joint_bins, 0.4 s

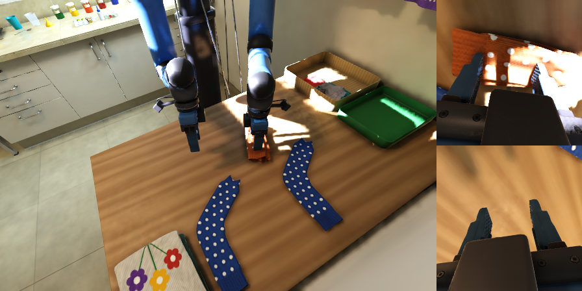R joints 3 -3 125 -4 -109 -73, 438 -249 101, 22 -8 -97, 90 -35 24, 54. L joints -33 19 85 0 -105 -81, 477 -40 37, 0 0 -100, -92 40 0, 68. Torso joints 680. Base. Camera 876 -327 601, -60 21 -77, 43 90 -8

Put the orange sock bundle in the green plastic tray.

128 128 128 128 128 128 146 128 127 119 128 137 128 184 128 128 128 128
